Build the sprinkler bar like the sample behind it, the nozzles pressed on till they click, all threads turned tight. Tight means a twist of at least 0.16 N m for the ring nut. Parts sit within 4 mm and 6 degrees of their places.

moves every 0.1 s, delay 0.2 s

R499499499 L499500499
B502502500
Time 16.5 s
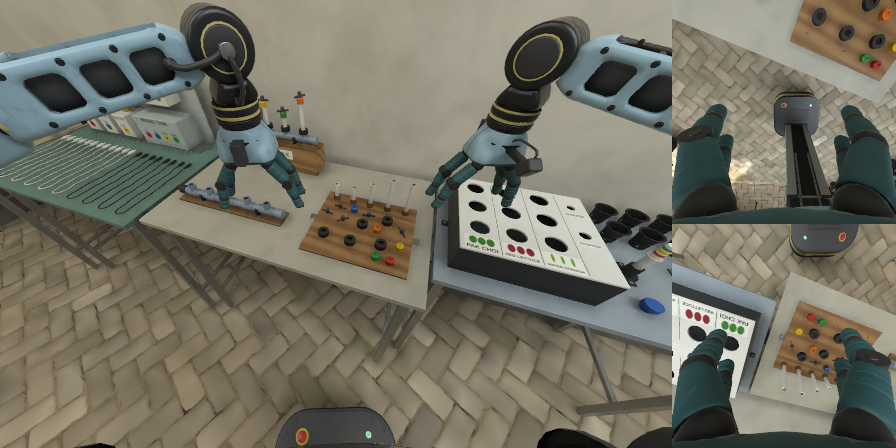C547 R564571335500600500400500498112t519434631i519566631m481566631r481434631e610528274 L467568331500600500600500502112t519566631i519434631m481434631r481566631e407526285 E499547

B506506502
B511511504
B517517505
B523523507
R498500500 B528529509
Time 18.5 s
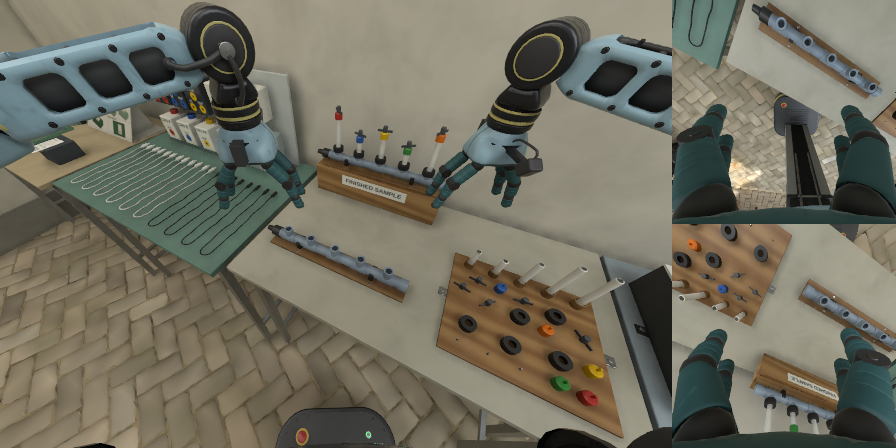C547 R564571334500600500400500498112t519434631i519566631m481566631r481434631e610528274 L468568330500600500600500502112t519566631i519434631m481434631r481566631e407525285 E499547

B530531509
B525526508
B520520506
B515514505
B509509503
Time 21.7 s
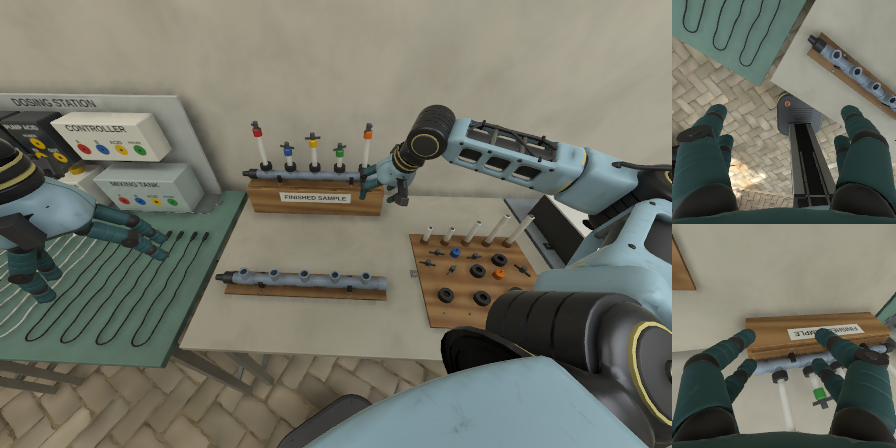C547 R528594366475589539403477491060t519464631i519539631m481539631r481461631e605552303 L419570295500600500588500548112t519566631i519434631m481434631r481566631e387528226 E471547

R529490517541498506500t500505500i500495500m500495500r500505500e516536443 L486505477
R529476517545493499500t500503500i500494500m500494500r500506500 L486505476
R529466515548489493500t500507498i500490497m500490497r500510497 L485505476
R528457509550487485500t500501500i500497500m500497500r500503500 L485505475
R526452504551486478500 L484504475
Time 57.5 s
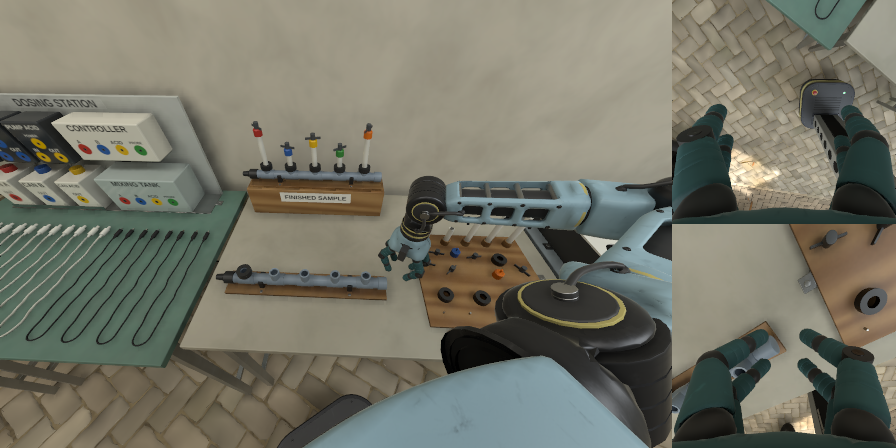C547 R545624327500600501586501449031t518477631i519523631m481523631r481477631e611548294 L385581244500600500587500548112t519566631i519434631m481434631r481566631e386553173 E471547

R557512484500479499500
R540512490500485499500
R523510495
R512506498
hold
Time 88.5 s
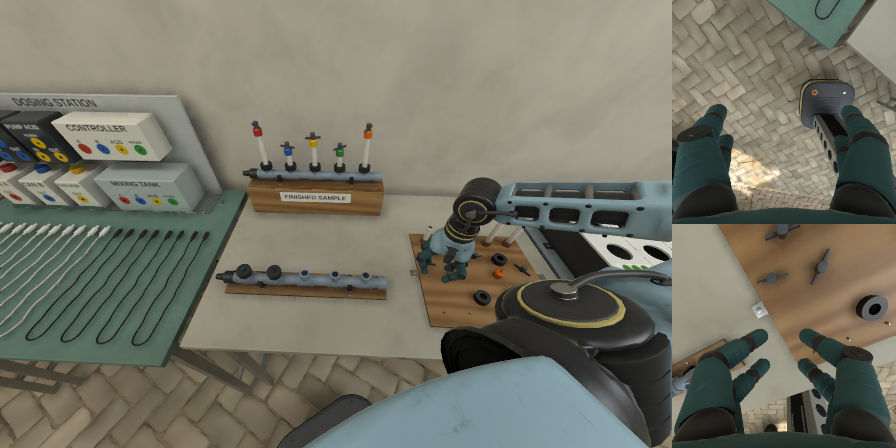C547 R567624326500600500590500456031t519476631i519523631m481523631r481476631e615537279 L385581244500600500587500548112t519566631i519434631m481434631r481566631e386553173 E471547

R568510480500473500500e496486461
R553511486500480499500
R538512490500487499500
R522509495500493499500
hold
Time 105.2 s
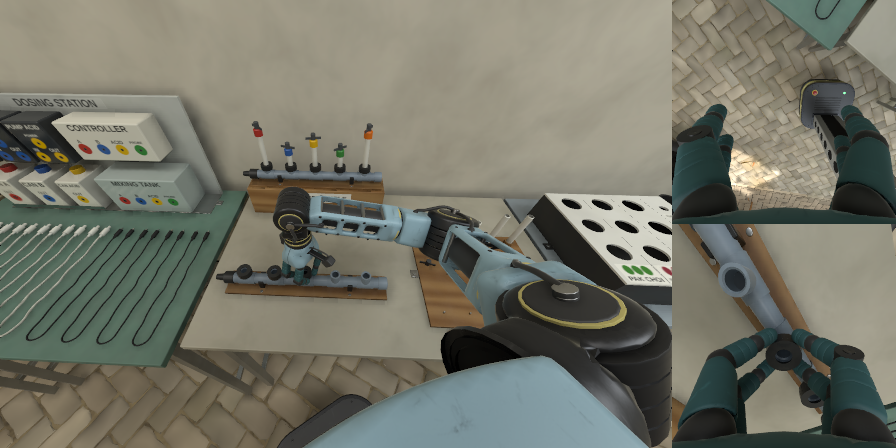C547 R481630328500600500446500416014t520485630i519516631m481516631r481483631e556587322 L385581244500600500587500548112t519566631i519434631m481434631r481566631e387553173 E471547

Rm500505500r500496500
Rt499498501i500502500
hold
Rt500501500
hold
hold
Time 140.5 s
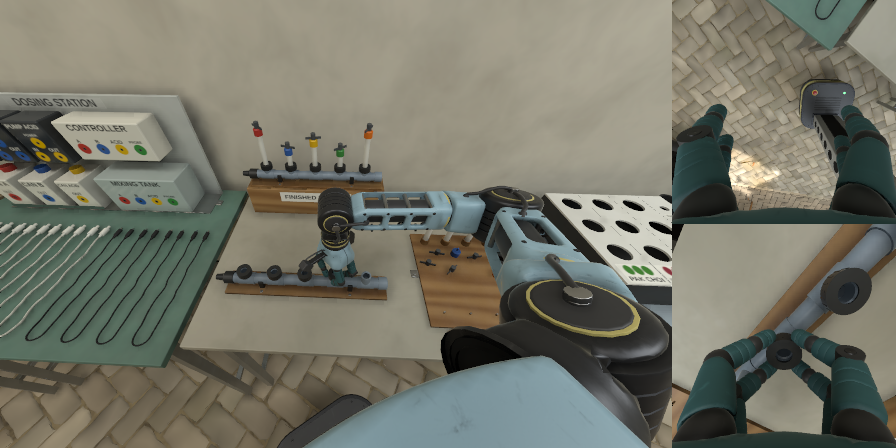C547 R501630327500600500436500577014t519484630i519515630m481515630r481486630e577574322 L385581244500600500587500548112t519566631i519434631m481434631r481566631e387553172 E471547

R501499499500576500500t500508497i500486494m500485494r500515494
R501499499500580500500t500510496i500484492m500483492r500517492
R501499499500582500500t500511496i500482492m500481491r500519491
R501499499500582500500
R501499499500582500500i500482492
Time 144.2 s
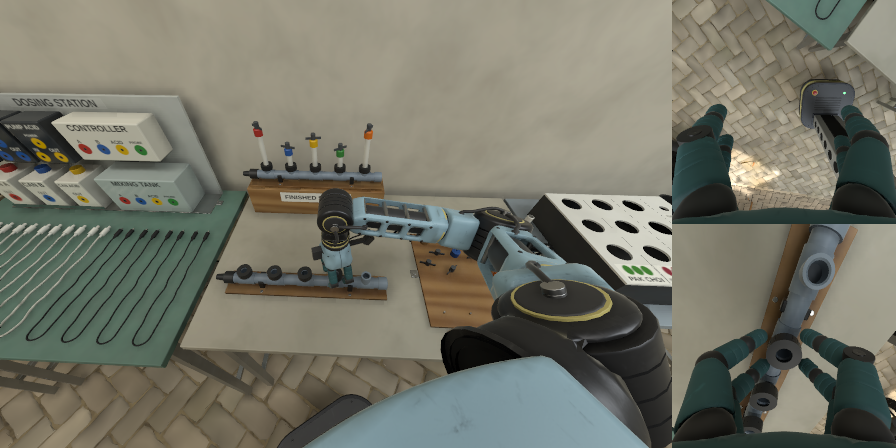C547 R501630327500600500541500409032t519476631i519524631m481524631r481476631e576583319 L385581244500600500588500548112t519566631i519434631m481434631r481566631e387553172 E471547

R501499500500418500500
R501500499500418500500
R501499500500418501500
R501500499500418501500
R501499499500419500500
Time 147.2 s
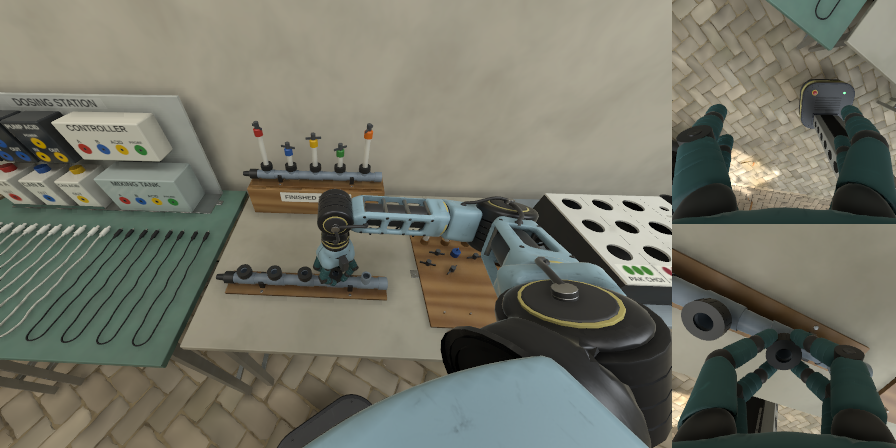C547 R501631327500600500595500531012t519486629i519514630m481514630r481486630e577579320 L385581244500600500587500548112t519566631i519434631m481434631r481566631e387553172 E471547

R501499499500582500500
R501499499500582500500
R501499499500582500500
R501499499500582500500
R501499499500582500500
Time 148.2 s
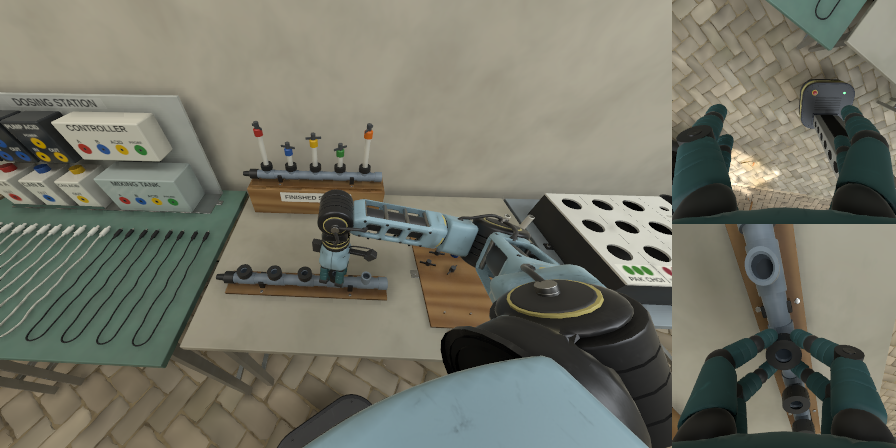C547 R501631327499600500476500403012t519486629i519514630m481514630r481486630e576588316 L385581244500600500588500548112t519566631i519434631m481434631r481566631e387553172 E471547

Rt500496500i500505500m500504500r500496500
Rt500493500i500508500m500508500r500492500
Rt499493501i500507501m500508500r500492500
Rt499496501m500505501r500495501
hold
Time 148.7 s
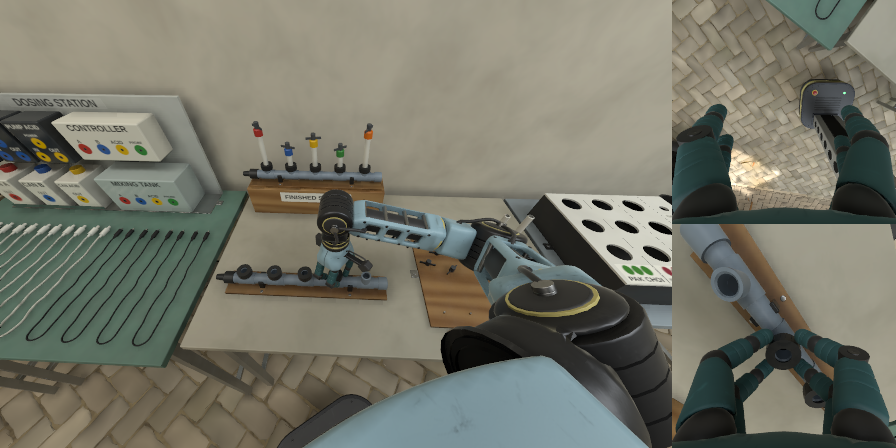C547 R501631327500600500441500420023t519480630i519520630m481519630r481480631e575589316 L385581244500600500587500548112t519566631i519434631m481434631r481566631e387553172 E471547

hold
R501492500r500501500
R501483500e498490507
R501463500e498476515
R501444500e498459522
R501428500e497446525
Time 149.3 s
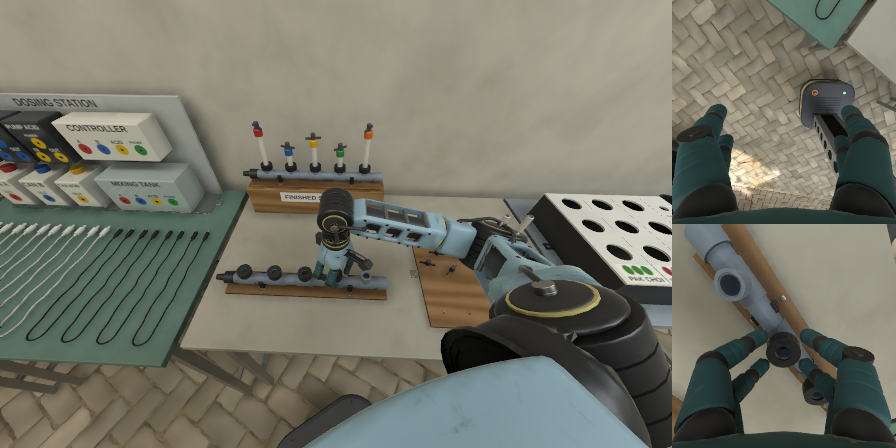C547 R501629327500600500441500420031t518476631i519524631m481524631r481476631e575588316 L385581244500600500587500548112t519566631i519434631m481434631r481566631e387553172 E471547

R504419499i500499500m500499500e498438523
R514417499e504440515
R527421498e517451504
R546433497
R563446495
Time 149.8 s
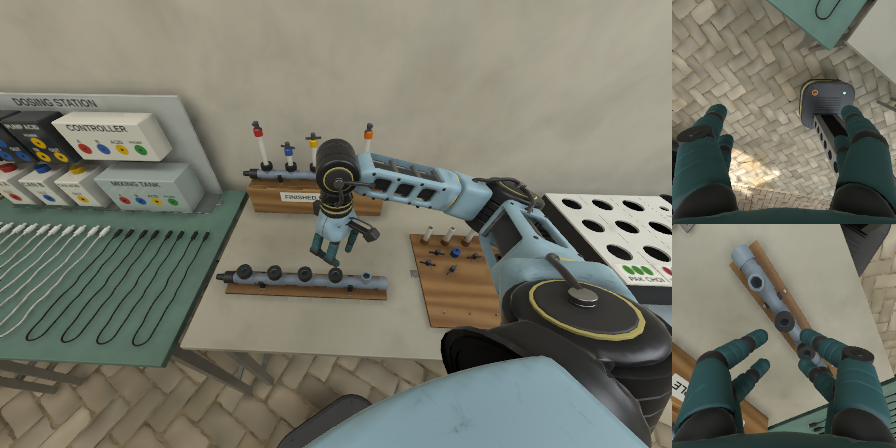C547 R502602327500600501441500420031t518476631i519523631m481524631r481476631e575568325 L385581244500600500587500548112t519566631i519434631m481434631r481566631e387553172 E471547

R576462494
R583475492
R586486493
R587493494e566468412
R588499497
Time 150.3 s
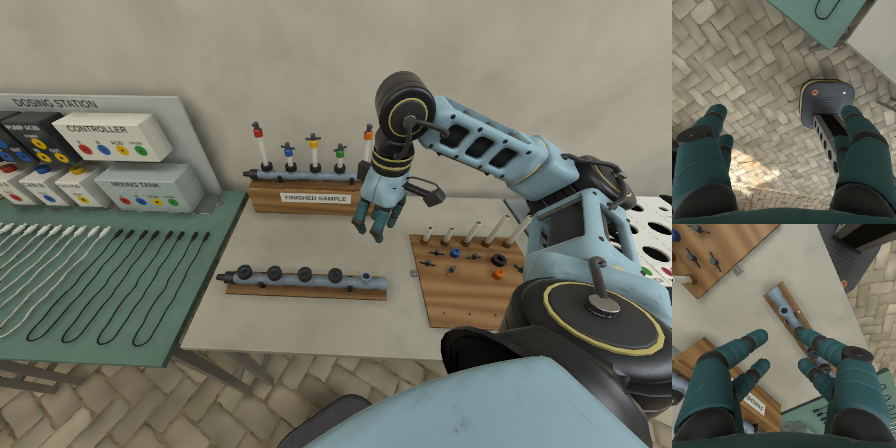C547 R524582326499600501441500420031t518476631i519523631m481523631r481476631e595556314 L385581244500600500587500548112t519566631i519434631m481434631r481566631e387553172 E471547

R588503500
R588506505500501499500
R588507510e513488428
R587509516e506493446
R586510520e502496463
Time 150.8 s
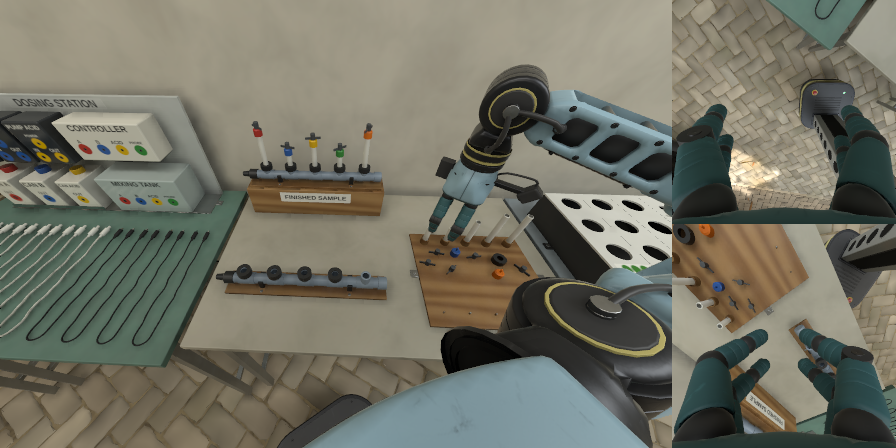C547 R558581326499600500440499420031t518476631i519523631m481523631r481476631e616543278 L385581244500600500587500548112t519566631i519434631m481434631r481566631e386553173 E471547

R585512525e501499478
R584515528e500500492
R582520530e500501503
R580527530e500502510
R574537528e500504515
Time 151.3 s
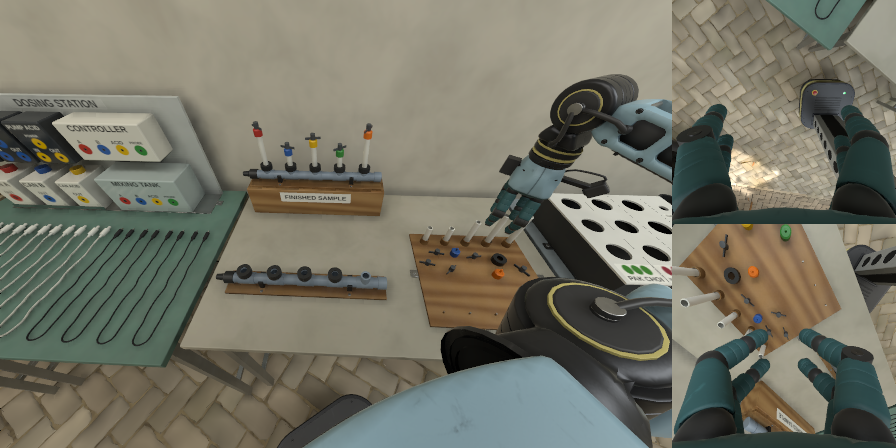C547 R591585335498600500440498420031t518476631i519523631m481523631r481476631e618542264 L385581244500600500587500548112t519566631i519434631m481434631r481566631e386553173 E471547

R566549525e500507519
R550563518
R533573511
R518575504
R509570500
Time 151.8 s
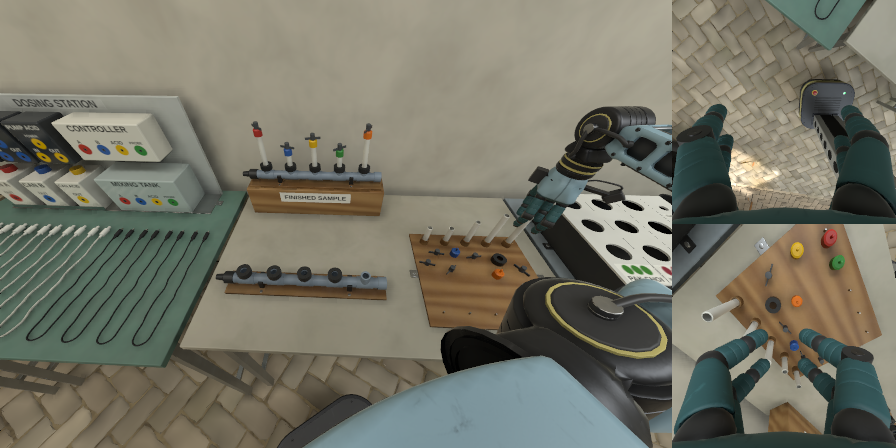C547 R618601345498600499440498420031t518476631i519523631m481523631r481476631e617544269 L385581244500600500587500548112t519566631i519434631m481434631r481566631e386553173 E471547

R504557498e499508512
R502542498e499507510
R501526499e500507504
Re500503502 Le500500501
hold
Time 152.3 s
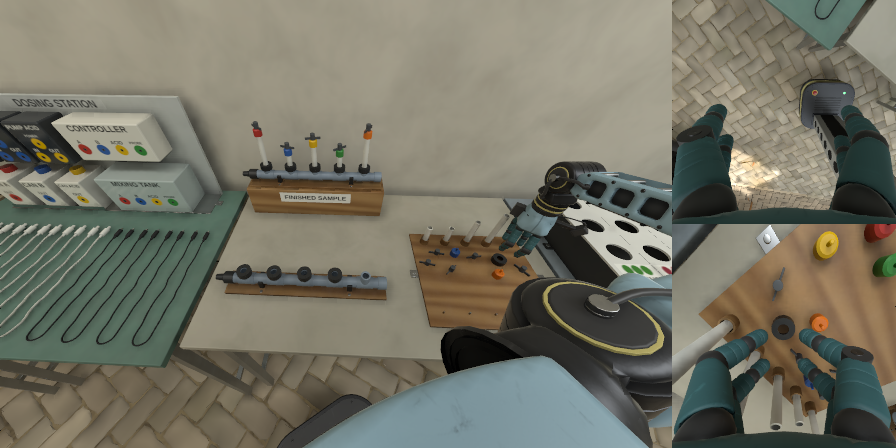C547 R622627347499600500440499420031t518476631i519523631m481523631r481476631e617547275 L385581244500600500587500548112t519566631i519434631m481434631r481566631e386553173 E471547

hold
hold
R500499499
hold
hold
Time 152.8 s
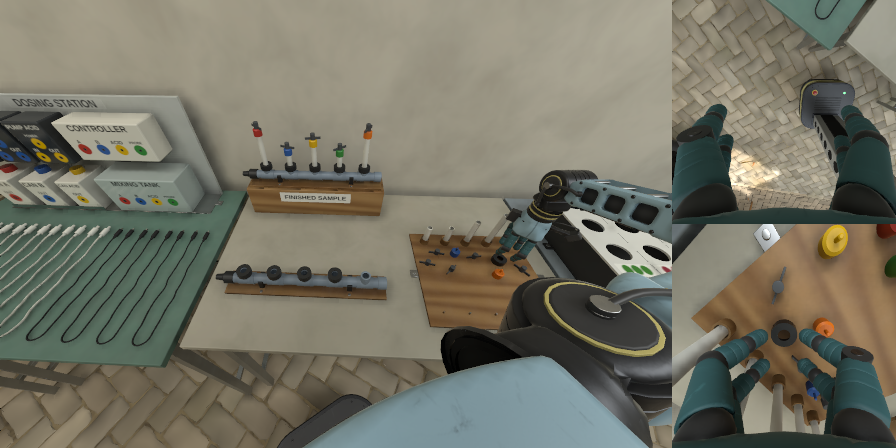C547 R623630347500600500440500420031t518476631i519523631m481523631r481476631e617548275 L385581244500600500587500548112t519566631i519434631m481434631r481566631e386553173 E471547

hold
R499499499
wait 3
R500506499
R500513498
R500523498
R500528498
R501526499
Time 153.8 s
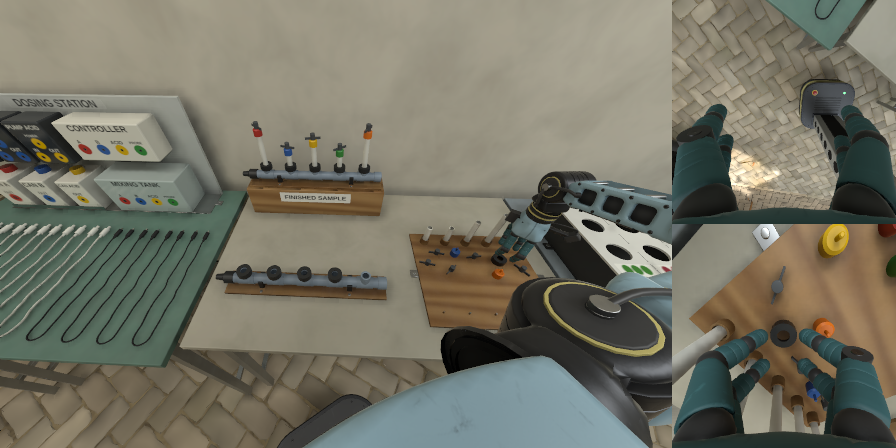C547 R622631347500600500440500420031t518476631i519523631m481523631r481476631e617548276 L385581244500600500587500548112t519566631i519434631m481434631r481566631e386553173 E471547

R500521499
R500513499
R500506499
hold
Rt500505500i500494500m500493500r500506500
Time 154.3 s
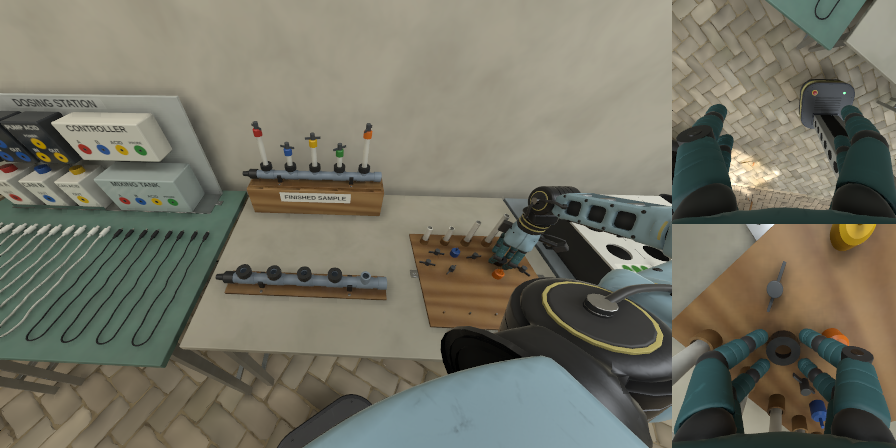C547 R622641346500600500440500420031t518476631i519523631m481523631r481476631e616549279 L385581244500600500587500548112t519566631i519434631m481434631r481566631e386553173 E471547

Rt500511500i500488500m500488500r500513500
Rt500511500
Rt500503499i500495498m500494498r500506498
Rt500504497i500490495m500489495r500509495
Rt500508496i500484493m500484492r500515493
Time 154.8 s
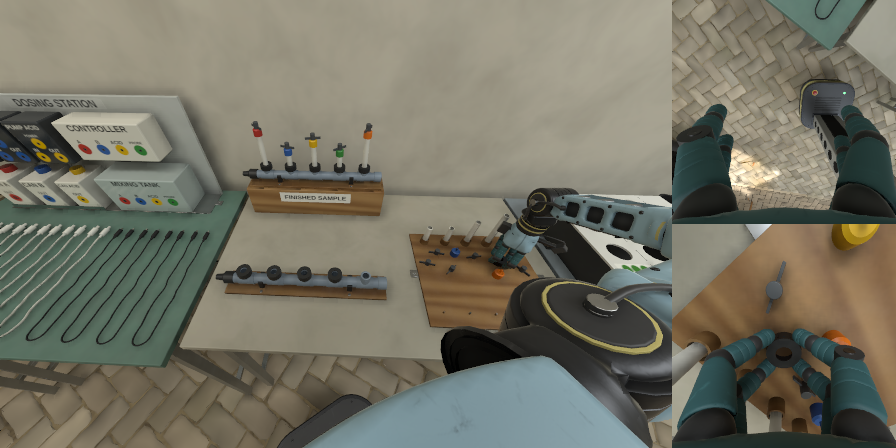C547 R623641346500600500440500420016t518484631i519516632m481516632r481484632e616549280 L385581244500600500587500548112t519566631i519434631m481434631r481566631e386553173 E471547

Ri500486494
Rm500487494
Ri500488495
Rm500488495
hold
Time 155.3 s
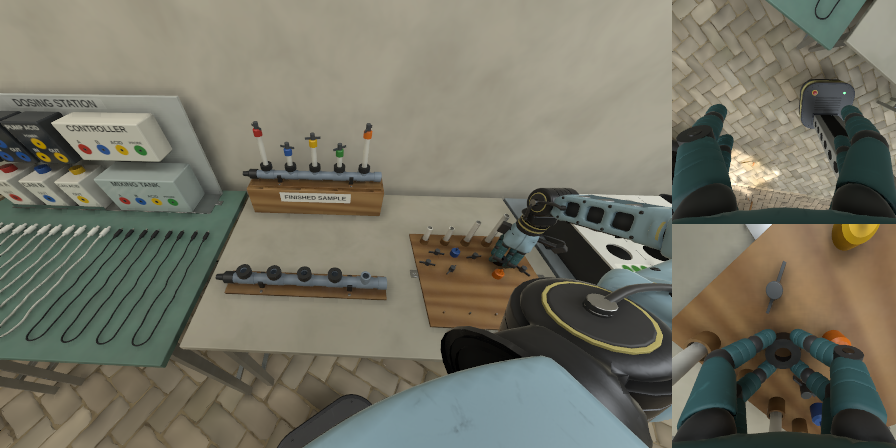C547 R623641346500600500440500420013t519485630i519514630m481514630r481485631e616549280 L385581244500600500588500548112t519566631i519434631m481434631r481566631e386553173 E471547

hold
R500492499
R500483499
R500463499e503495485
R499444499e504494480
R498429498500499500500
R494423497500495500500
R479435494500480500500
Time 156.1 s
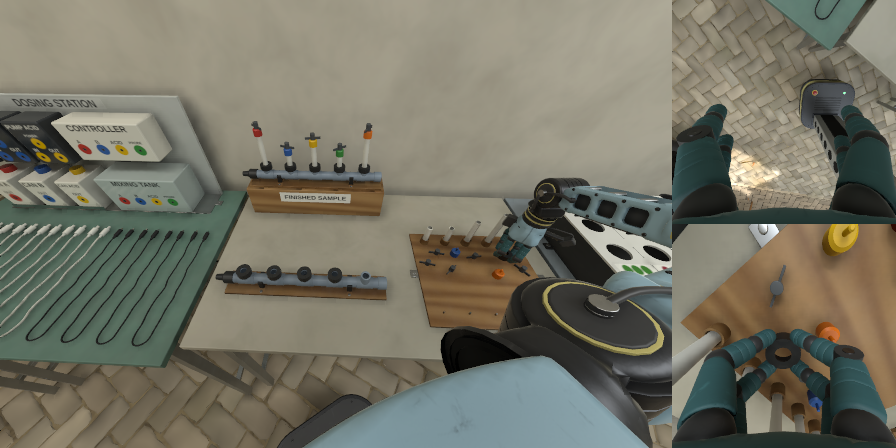C547 R622632347500600500440500420013t519485630i519514630m481514630r481485631e617548276 L385581244500600500587500548112t519566631i519434631m481434631r481566631e386553173 E471547

R463453491499463500500
R451473489499450500500e500497491
R447487489499443500500e500500495
R447496489500440500500e500502498
R448500489500440501500e500502501
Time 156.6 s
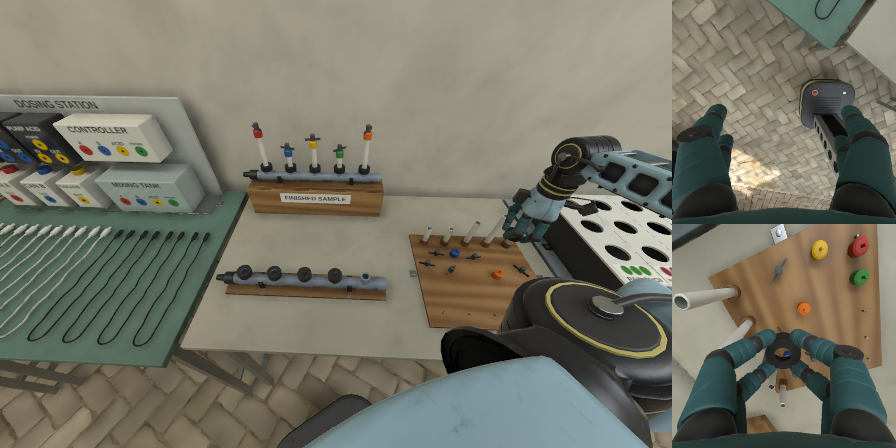C547 R615611345500600501460501408013t519485630i519514630m481514630r481485631e618545269 L385582244500600500588500548112t519566631i519434631m481434631r481566631e386554173 E471547

R450502489499440501500e500502504
R452502489499440501500e500503506
R454502489500440501500e499503508
R455502490500440501500e500504508
R456502490500440501500e499505512
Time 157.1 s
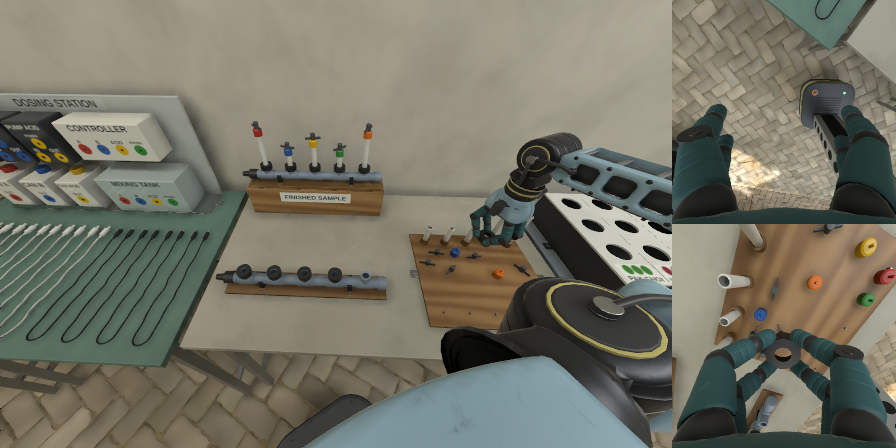C547 R593609341501600500546500411013t519485630i519514630m481514630r481485631e618545269 L385581244500600500587500548112t519566631i519434631m481434631r481566631e386553173 E471547

R457502490500440500500
R457502491500440500500
R458502491500441500500
R458502491500441501500
R458502490499441501500e495507523
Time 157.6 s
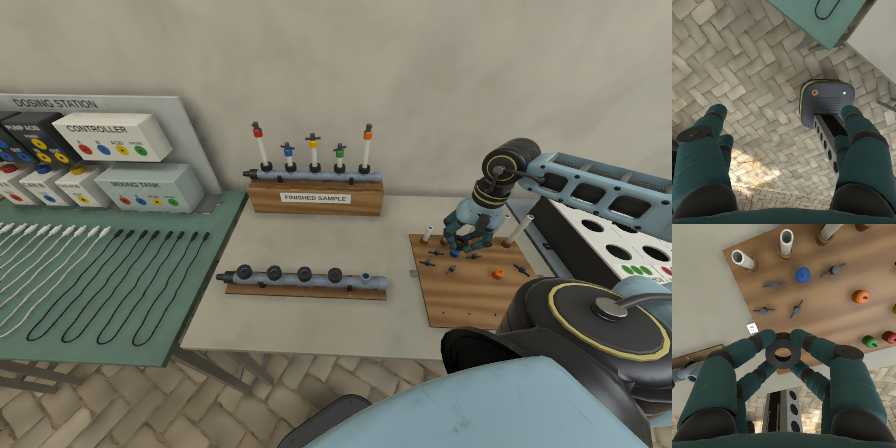C547 R576610337501600500597499474013t519485630i519514630m481514630r481485631e617547274 L385581244500600500588500548112t519566631i519434631m481434631r481566631e386553173 E471547

R457502490499440501500
R457502490500440501500
R457501490500440501500
R456501490500441501500
R454502490500441500500
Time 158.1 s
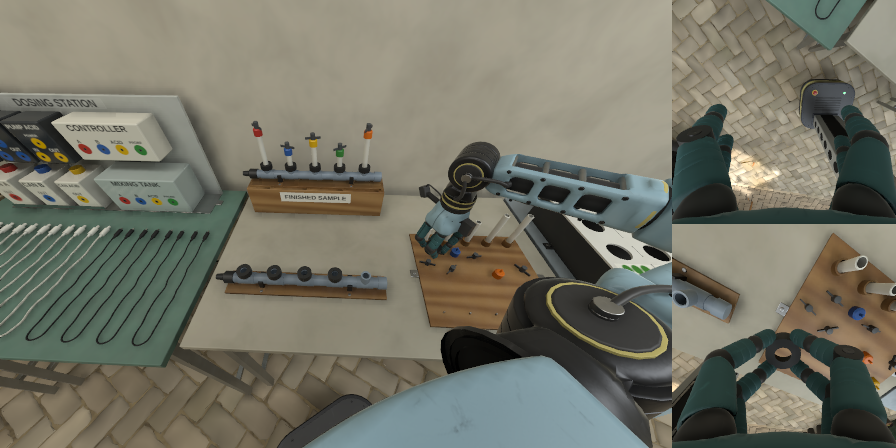C547 R559611334501600500585500553013t519485630i519514630m481514630r481485631e615548284 L385581244500600500587500548112t519566631i519434631m481434631r481566631e386553173 E471547

R452502490500441500500
R450502489500441500500
R449503489500441501500
R449505488500445501500
R452506489500450501500e467512539
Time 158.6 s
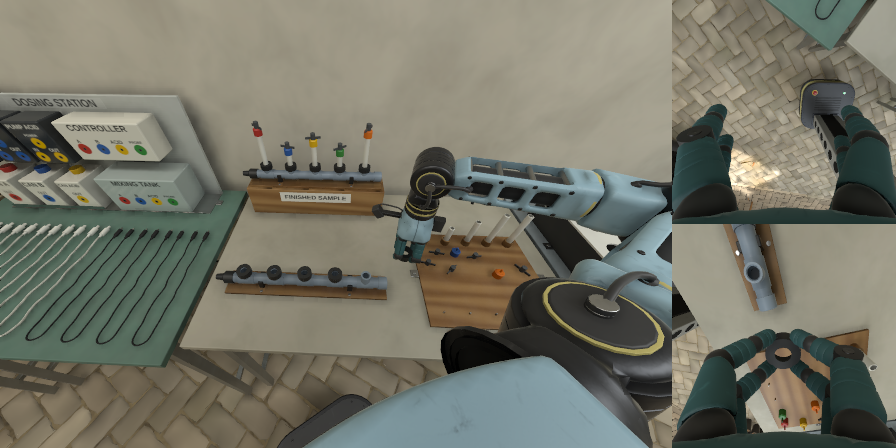C547 R540611330501600500519500598013t519485630i519514630m481514630r481485631e609552298 L385581244500600500587500548112t519566631i519434631m481434631r481566631e386553173 E471547

R460508491500461501500
R471509493500473501500
R483508495500485501500
hold
Ri501488495r501515493
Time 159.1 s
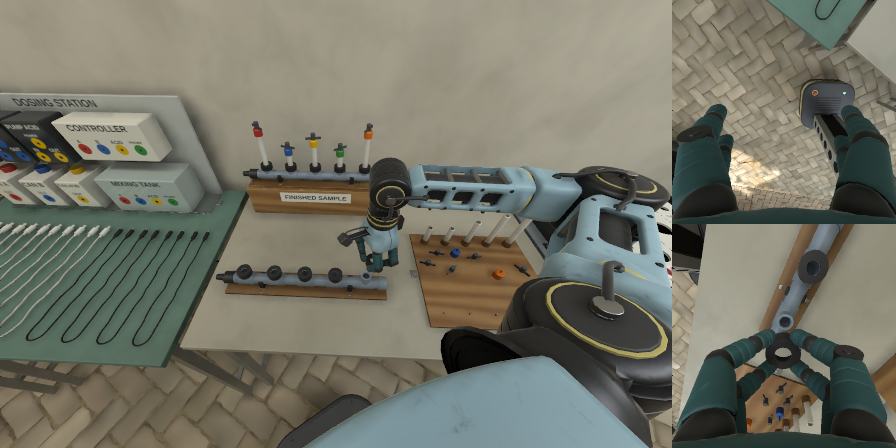C547 R522614327501600500457500590013t519485630i519514630m481514630r481485631e597557312 L385581244500600500588500548112t519566631i519434631m481434631r481566631e387553173 E471547

R500500499500499500500
hold
hold
R501505500500499500500
R501511500500498500500
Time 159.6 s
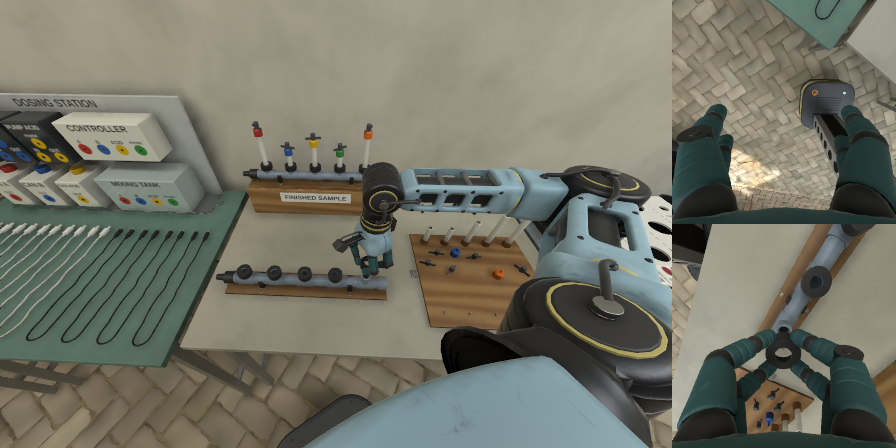C547 R520616326500600500451500587013t519485630i519514630m481514630r481485630e595558314 L385581244500600500587500548112t519566631i519434631m481434631r481566631e386553173 E471547

R502520500500496501500
R502525500499495501500
R502525500499495501500
R502521499500496500500
R501515500
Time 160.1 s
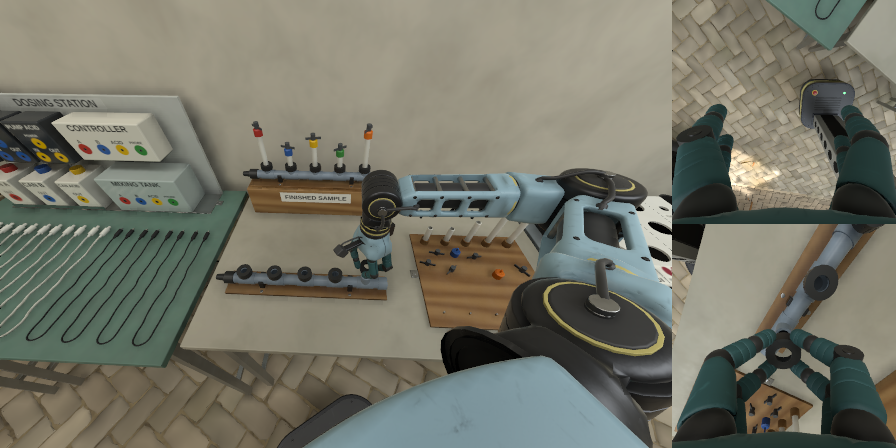C547 R520621326500600500448500586013t519485630i519514630m481514630r481485630e596559314 L385581244500600500588500548112t519566631i519434631m481434631r481566631e386553173 E471547

R501511499500498500500
R500509499
R500507499
R501505499
hold
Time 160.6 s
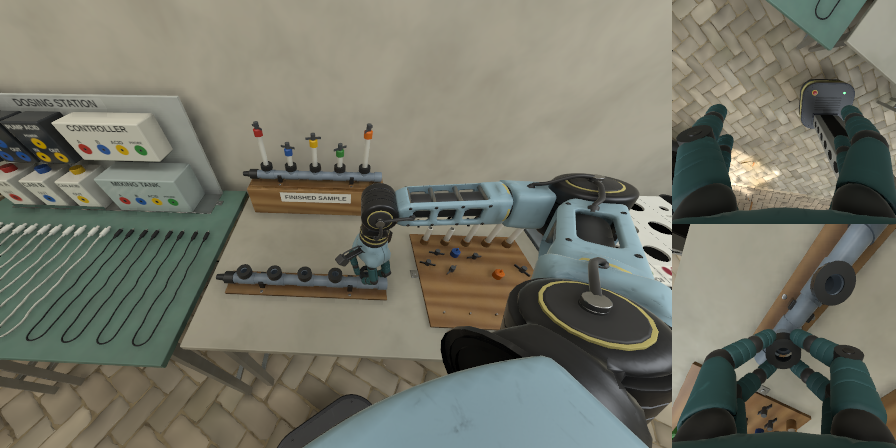C547 R521627327500600499445501583013t519485630i519514630m481514630r481485630e595561314 L385581244500600500588500548112t519566631i519434631m481434631r481566631e386553173 E471547

hold
hold
R501501499500525500500t500512495i501482491m501482492r501520491
R501501499500550500500t500513494i501480490m501481491r501521490
R501501499500570500500i501480490m501481491r501521490
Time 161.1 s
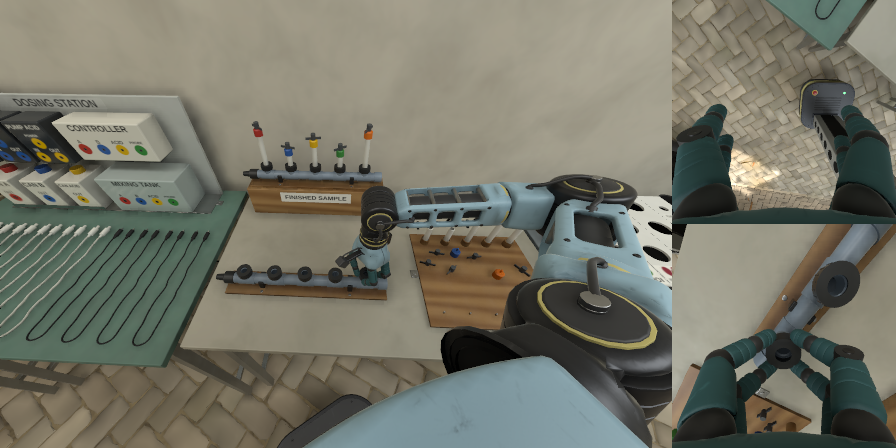C547 R521629327500600499446501584013t519485630i519514630m481514630r481485630e595561314 L385581244500600500587500548112t519566631i519434631m481434631r481566631e387553173 E471547

R501501499500578500500i501480491m501480491r501521490
R501501499500581500500t499512495i501480491m501481491r501521490
R501500499500582500500i501480491m501481491r501521490
R501500498500583500500
R501501498500583500500e499498501
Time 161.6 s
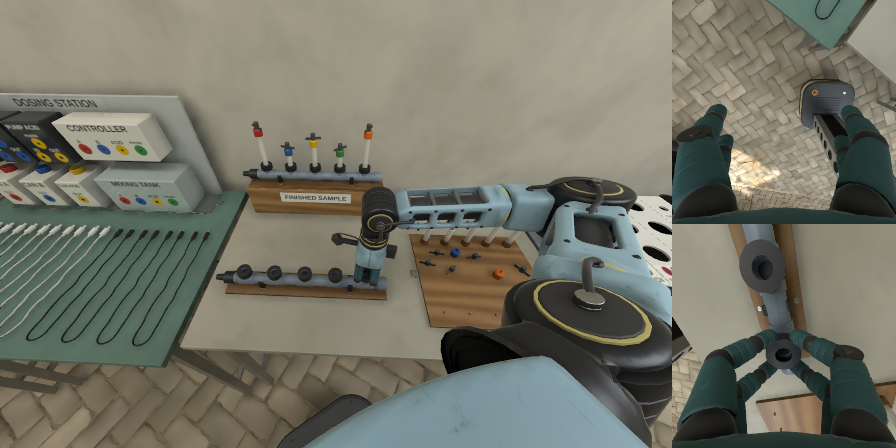C547 R521629326499600500525500597012t519486629i519514630m481514630r481486630e595562314 L385581244500600500587500548112t519566631i519434631m481434631r481566631e386553173 E471547

R501501498500582500500
R500500498500582500500
R500500498500582500500
R500501498500582500500
R500501498500582500500
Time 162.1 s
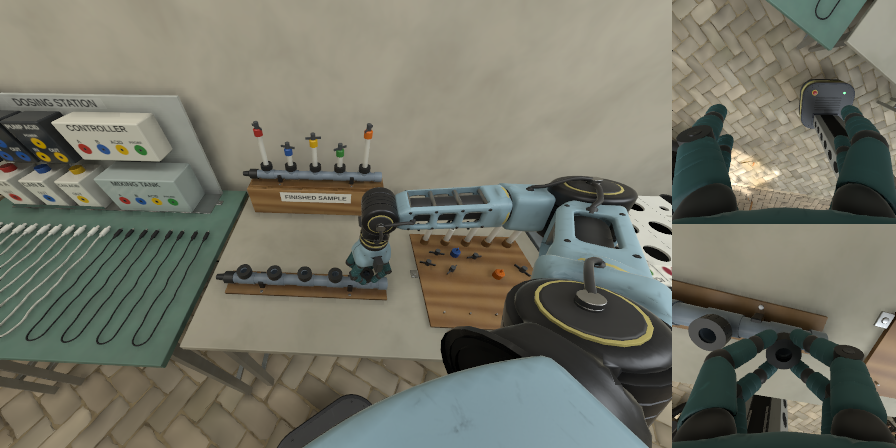C547 R521629326500600500600500508012t519486629i519514630m481514630r481486630e595562313 L385581244500600500587500548112t519566631i519434631m481434631r481566631e386553173 E471547

R500501498500582500500
R500500499500582500500
R499500499500582500500
R499501499500582500500
R499501499500582501500
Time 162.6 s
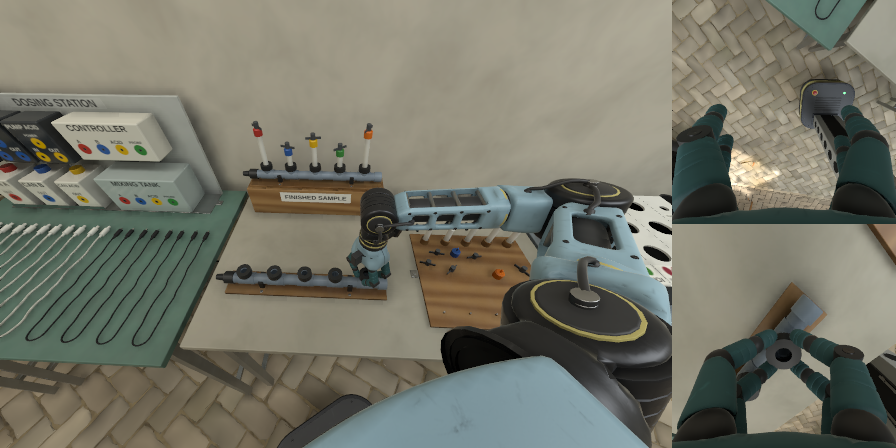C547 R521629326500600500551500414012t519486629i519514630m481514630r481486630e595563313 L385581244500600500588500548112t519566631i519434631m481434631r481566631e386553172 E471547

R500500499500582501500i501480490m501481491r501521490e499500500
R500500500500578500500t500509497i501485493m501485494r501516493
R500500500500557500500t500503499i500495498m500495498r500506498
R500500500500533500500t500499500i500501500m500501500r500499500
Rt500497500i500503500m500503500r500497500
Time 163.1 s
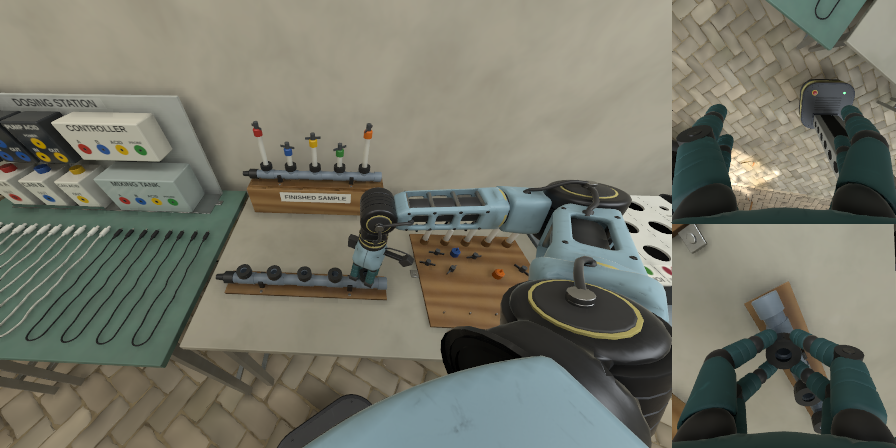C547 R520629326500600500447500415012t519485630i519514630m481514630r481485630e595564314 L385581244500600500587500548112t519566631i519434631m481434631r481566631e386553173 E471547

Rt500496500i500505500m500505500r500496500
Rt500493500i500508500m500508500r500493500
Rt500492501i500509501r500493501
Rt500496501i500505501
Rm500502501r500498501
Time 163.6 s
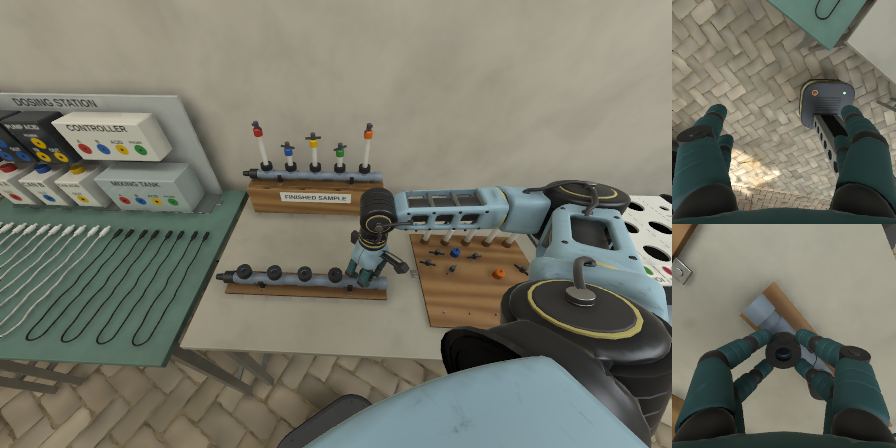C547 R520629326500600500432500427026t519478630i519521630m481521630r481479630e595564314 L385581244500600500587500548112t519566631i519434631m481434631r481566631e386553173 E471547

hold
hold
R500500499
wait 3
R501500499500475500500
R501500499500450500500
R501500499500430500500
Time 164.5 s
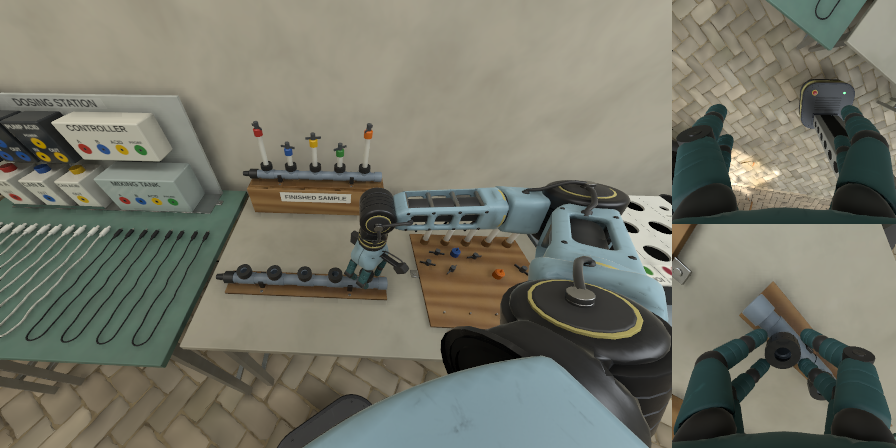C547 R520629326500600500432500426032t519476631i519524631m481524631r481476631e595564314 L385581244500600500587500548112t519566631i519434631m481434631r481566631e386553173 E471547

R501499500500423500500
R501499500500420500500
R501499500500419500500e500496501
R501500499500418500500
R501500499500418500500
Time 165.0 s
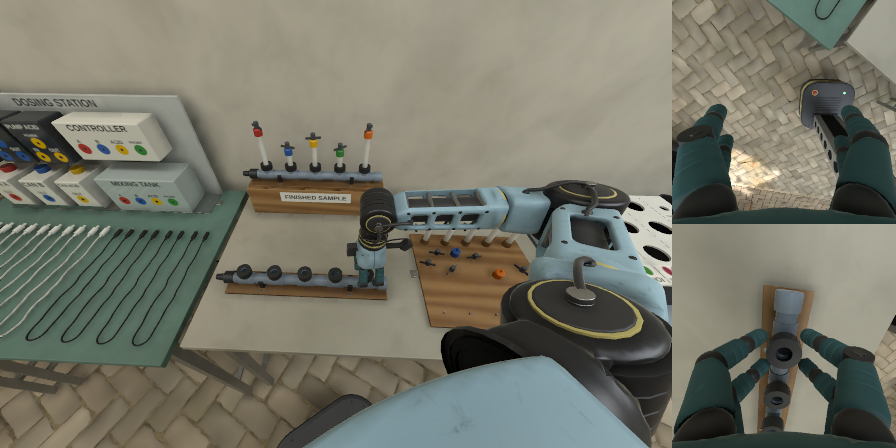C547 R520629326500600500520500402032t519476631i519524631m481524631r481476631e595564314 L385581244500600500587500548112t519566631i519434631m481434631r481566631e386553173 E471547

R501500499500418501500
R501500499500418501500
R501500499500418500500
R501499499500418500500
R501499500500418500500
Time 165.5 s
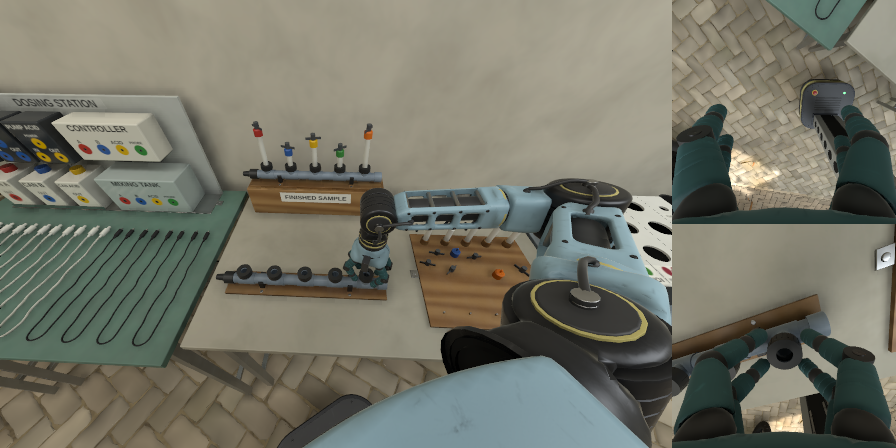C547 R520629326500600500597500475032t519476631i519524631m481524631r481476631e595563314 L385581244500600500588500548112t519566631i519434631m481434631r481566631e386553173 E471547

R500499500500418501500
R501500500500419501500e499496501
R501500499500419500500
R501500499500418500500
R501499499500418500500
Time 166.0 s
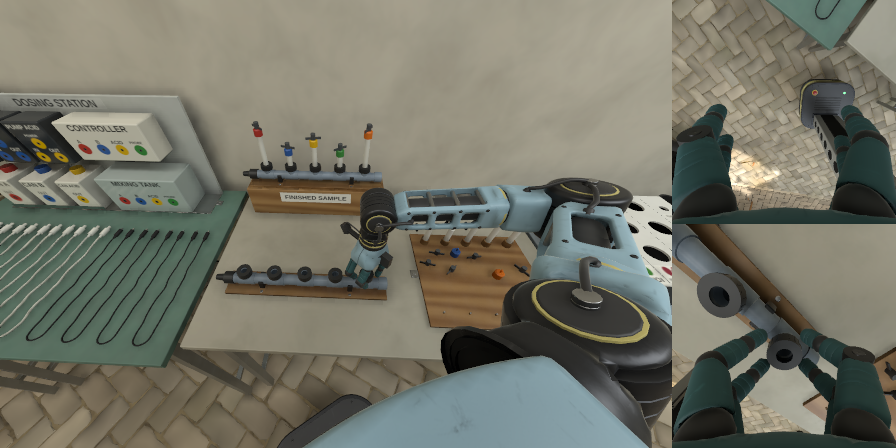C547 R520629326500600500573500569032t519476631i519524631m481524631r481476631e595563314 L385581244500600500587500548112t519566631i519434631m481434631r481566631e386553173 E471547

R501499499500418500500
R501499500500422501500t500505500i500494500m500493500r500507500
R500500500500443500500t500511500i500488500m500488500r500512500
R500500500500467500500t500509500i500491500m500492499r500508499
Rt500504499i500493498m500492497r500508497
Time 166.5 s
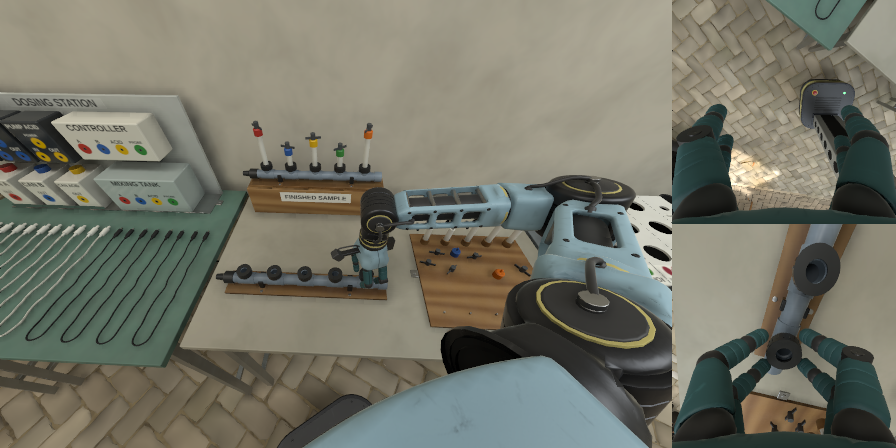C547 R521629326500600500462500593027t519479631i519522631m481521631r481479631e595562314 L385581244500600500587500548112t519566631i519434631m481434631r481566631e386553173 E471547

Rt500506497i500487494m500486494r500516493
Rt499508496i500484493m500484493r500518492
R501499499500504500500i500486494m500486494r500516493
R501499499500525500500t499509497i500486494m500485494r500517493
R501499499500549500500
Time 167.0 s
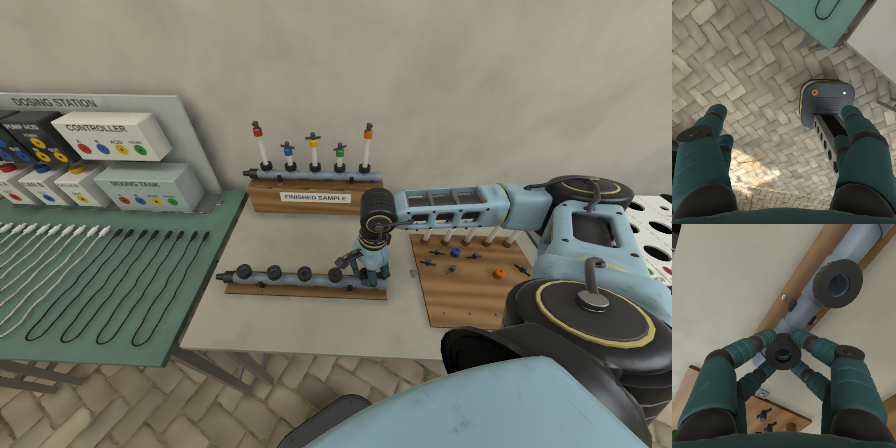C547 R520629326500600500445500584013t519485630i519514630m481514630r481485630e595562314 L385581244500600500587500548112t519566631i519434631m481434631r481566631e386553173 E471547

R500499499500568500500
R500499499500577500500i500485494m500484494r500517493e500497501
R500499499500580500500t500511496i500482492m500482492r500519492
R500499499501581500500t500512495i500480491m500479490r500522490
R500499499500582500500i500479490m500478489r500523489
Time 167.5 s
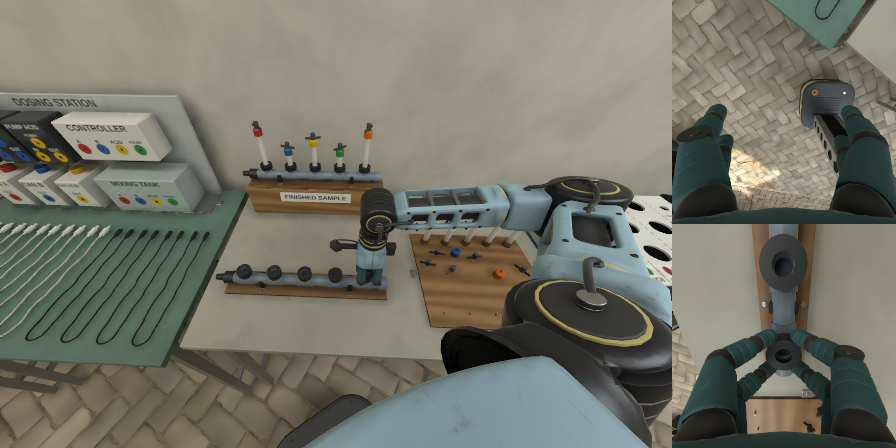C547 R520629326500600500504500600013t519486630i519514630m481514630r481486630e595562314 L385581244500600500587500548112t519566631i519434631m481434631r481566631e386553173 E471547

R500499499500582500500
R500499499500582500500
R500499499500582500500
R500499500500582500500
R500499500501582500500
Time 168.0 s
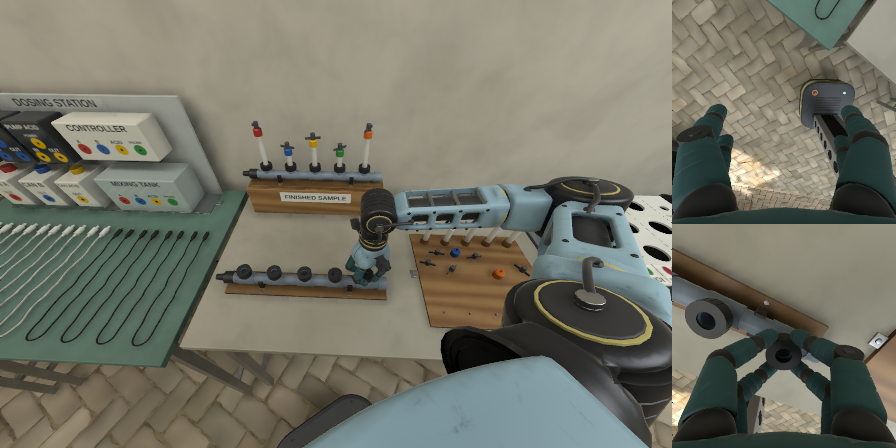C547 R520630326500600500595500530011t520487629i519514630m481513630r481486630e595562314 L385581244500600500587500548112t519566631i519434631m481434631r481566631e386553173 E471547

R500499500500582500500
R500499500500582500500
R500499500500582500500e499499501
R500499500500582499500
R500499500500582499500
